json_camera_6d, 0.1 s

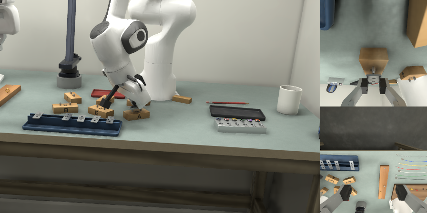R -473 -163 1037, -7 95 30, -100 -7 -3, 80. L -77 -10 1296, 36 77 52, -54 -29 79, 20. Camera 438, 7 -95 -30
{"right": {"position": [-0.473, -0.163, 1.037], "rotation": [0.008, 0.304, -0.953, -0.997, -0.065, -0.029], "gripper": 0.080}, "left": {"position": [-0.077, -0.010, 1.296], "rotation": [-0.765, 0.564, -0.310, -0.536, -0.291, 0.793], "gripper": 0.020}}

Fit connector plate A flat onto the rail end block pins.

{"right": {"position": [-0.473, -0.163, 1.037], "rotation": [0.008, 0.304, -0.953, -0.997, -0.066, -0.029], "gripper": 0.080}, "left": {"position": [-0.077, -0.007, 1.297], "rotation": [-0.765, 0.564, -0.310, -0.536, -0.290, 0.793], "gripper": 0.000}}
